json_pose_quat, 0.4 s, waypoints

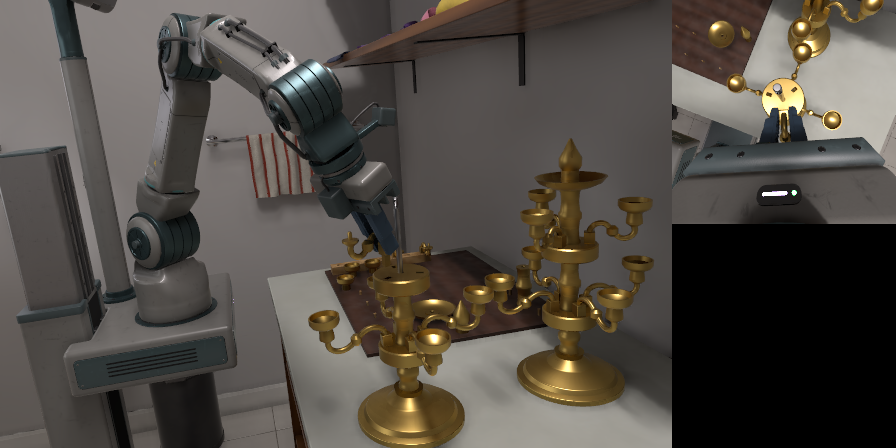R 397 -411 280, 41 19 -89, 42 -91 1, 13. Base. Camera 209 -1083 479, 18 96 -23, 97 -21 -10
{"arm": {"position": [0.397, -0.411, 0.280], "rotation": [0.048, -0.949, -0.212, -0.227], "gripper": 0.013}, "base": [0.000, 0.000, 0.000]}

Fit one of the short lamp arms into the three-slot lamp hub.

{"arm": {"position": [0.397, -0.412, 0.275], "rotation": [0.060, -0.940, -0.247, -0.227], "gripper": 0.000}}
